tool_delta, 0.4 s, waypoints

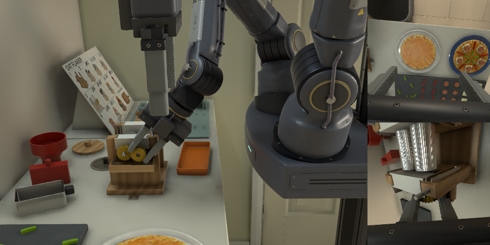R -111 352 777, -64 77 3, 77 64 -3, 32. L -30 124 460, 0 100 0, -4 0 -100, 110. Base. Camera 1304, -1 34 94, 100 4 0

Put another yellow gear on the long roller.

R510500499500500500497 L500500500500500500500
